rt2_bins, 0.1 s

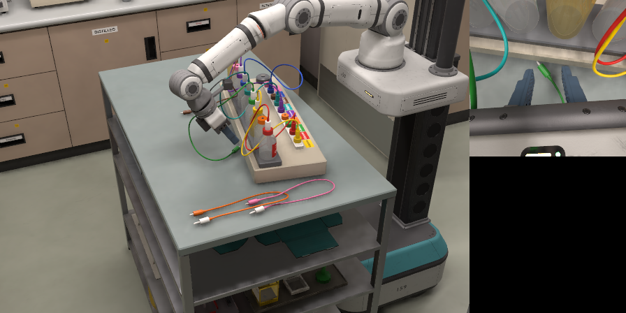R 665 165 62, -55 -1 -84, -3 100 1, 38. Base. Camera 1173 1487 924, -30 -78 -55, -92 38 -3

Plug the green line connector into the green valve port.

0 127 127 127 128 128 128 168 128 128 128
